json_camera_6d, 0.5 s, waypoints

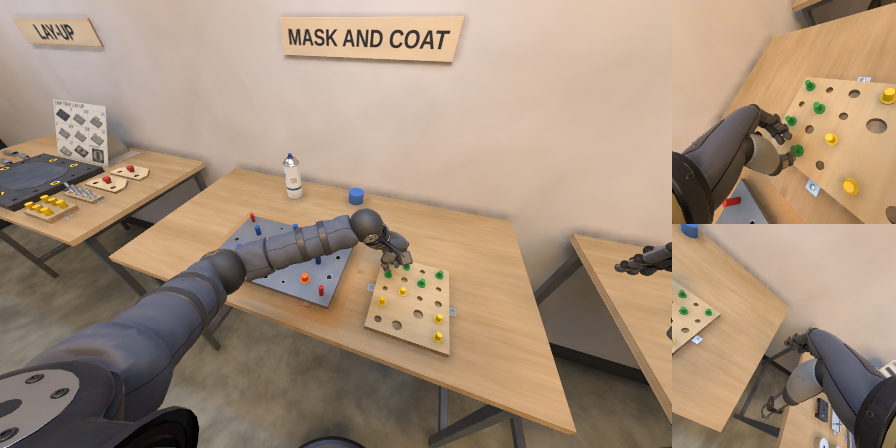R 478 110 354, 0 75 66, 31 -63 72, 96, tips 15 -12 123, 21 106 124, 4 106 125, -13 107 122, -28 104 102. L 156 117 662, 0 75 66, -80 39 -45, 18, tips 15 -30 124, 23 -63 125, 6 -63 125, -10 -40 66, -22 -39 60. Base. Head 18 41. Camera 594, 0 -75 -66
{"right": {"position": [0.478, 0.110, 0.354], "rotation": [-0.952, -0.202, 0.230, 0.306, -0.628, 0.715], "gripper": 0.096, "thumb": [0.015, -0.012, 0.123], "index": [0.021, 0.106, 0.124], "middle": [0.004, 0.106, 0.125], "ring": [-0.013, 0.107, 0.122], "little": [-0.028, 0.104, 0.102]}, "left": {"position": [0.156, 0.117, 0.662], "rotation": [0.596, 0.527, -0.605, -0.803, 0.392, -0.450], "gripper": 0.018, "thumb": [0.015, -0.030, 0.124], "index": [0.023, -0.063, 0.125], "middle": [0.006, -0.063, 0.125], "ring": [-0.010, -0.040, 0.066], "little": [-0.022, -0.039, 0.060]}, "base": [0.000, 0.000, 0.000], "head": [0.311, 0.721]}

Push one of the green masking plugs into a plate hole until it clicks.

{"right": {"position": [0.477, 0.110, 0.354], "rotation": [-0.952, -0.202, 0.230, 0.306, -0.628, 0.715], "gripper": 0.096, "thumb": [0.015, -0.012, 0.123], "index": [0.021, 0.106, 0.124], "middle": [0.004, 0.106, 0.125], "ring": [-0.013, 0.107, 0.122], "little": [-0.028, 0.104, 0.102]}, "left": {"position": [0.156, 0.139, 0.681], "rotation": [0.599, 0.525, -0.604, -0.801, 0.396, -0.449], "gripper": 0.017, "thumb": [0.015, -0.030, 0.124], "index": [0.023, -0.063, 0.125], "middle": [0.006, -0.063, 0.125], "ring": [-0.010, -0.039, 0.065], "little": [-0.021, -0.039, 0.059]}, "base": [0.000, 0.000, 0.000], "head": [0.311, 0.721]}
